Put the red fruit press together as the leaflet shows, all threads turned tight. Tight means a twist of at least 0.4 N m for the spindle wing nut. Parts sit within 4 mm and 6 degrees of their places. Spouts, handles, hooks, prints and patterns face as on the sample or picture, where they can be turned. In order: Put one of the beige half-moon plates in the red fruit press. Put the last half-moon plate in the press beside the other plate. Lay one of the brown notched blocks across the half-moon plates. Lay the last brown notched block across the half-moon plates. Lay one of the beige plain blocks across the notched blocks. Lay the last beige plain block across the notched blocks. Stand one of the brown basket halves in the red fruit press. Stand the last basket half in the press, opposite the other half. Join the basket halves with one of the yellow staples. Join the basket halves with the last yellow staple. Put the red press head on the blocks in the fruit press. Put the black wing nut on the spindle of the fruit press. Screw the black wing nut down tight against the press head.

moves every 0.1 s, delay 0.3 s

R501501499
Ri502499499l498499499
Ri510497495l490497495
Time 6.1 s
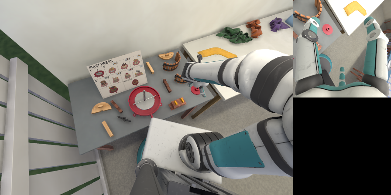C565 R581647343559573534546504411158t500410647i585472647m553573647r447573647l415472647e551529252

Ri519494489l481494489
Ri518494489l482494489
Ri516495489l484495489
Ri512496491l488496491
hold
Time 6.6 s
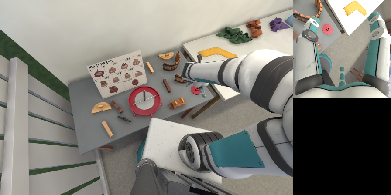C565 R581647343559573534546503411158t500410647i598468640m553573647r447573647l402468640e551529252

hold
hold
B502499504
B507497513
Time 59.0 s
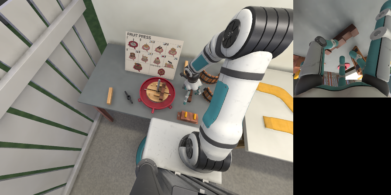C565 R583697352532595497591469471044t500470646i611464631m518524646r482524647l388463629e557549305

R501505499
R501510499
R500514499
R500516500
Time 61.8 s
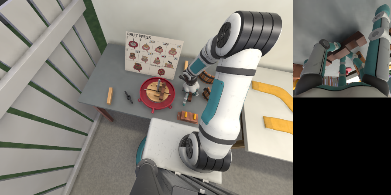C565 R583704352532595497590469471022t500480646i603467637m509515645r491515645l395466636e558554311

R501489499i499500501m499491496l506502504
hold
Rm499490496r501489495
hold
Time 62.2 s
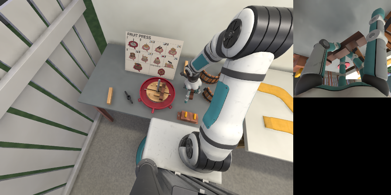C565 R583694352532595497590469471022t500480646i599468640m509515645r491515645l401468640e557548304

R500499499
R496491499501500501500
R491481499501499502500t500516492m500490496r500489496
R485470499502499502500
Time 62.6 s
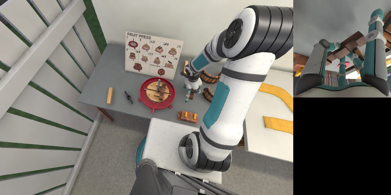C565 R583694352532595497590469471022t500479646i599468641m510515645r490515645l406470644e557548304

R480461499503500503500
R477456499503499503500
R477454499502499503500
R477453499502499503500t500516491m501490496r499489496
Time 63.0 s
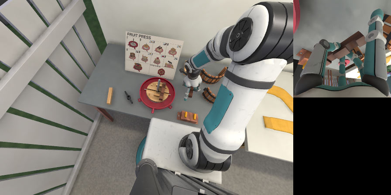C565 R577684352529596500591472471022t500479646i599468641m510515645r490515645l406470644e555543296

R476454500502500504500
R475456500502500504500
R473460499502499503500
R467470499m502489496r499488496
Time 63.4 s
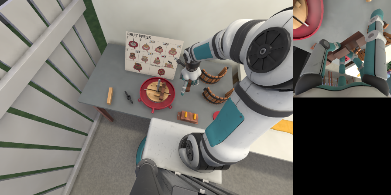C565 R566663352525597504593477471022t500479646i599468641m510515645r490515645l406470644e551534278

R460480500499500500500
R453490501497500499500
R449497501497500498500
R448501501497499498500m503490497r498489496
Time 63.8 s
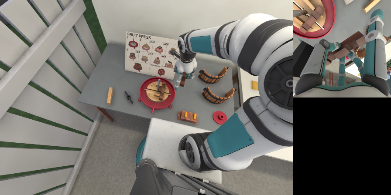C564 R552647353522597507594481472022t500479646i599468641m510515645r490514646l406470644e549531265

R448501500497499498500
R449502500496500498500
R451504500497500498500
R459513500498500499500r497488495
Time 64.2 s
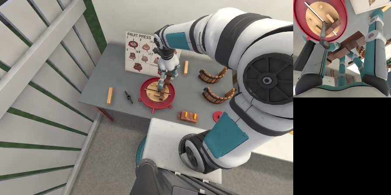C565 R529645353525597502593476473022t500479646i599468641m511515645r490514646l406470644e544532270

R469523499498500499500
R483535499
R493545500t500517490r497489496
R499550499
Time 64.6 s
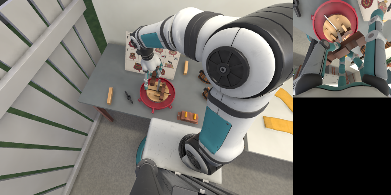C565 R509649354529596498592472474022t500479646i599468641m511515645r490514646l406470644e535535278

R502549498
R505543498
R507535497
R507523497
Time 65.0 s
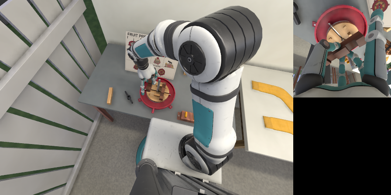C565 R506669353529596497592471475022t500479646i599468641m511515645r489514645l406470644e528542289

R507513498
R505506498
hold
Rm503490496r496489497
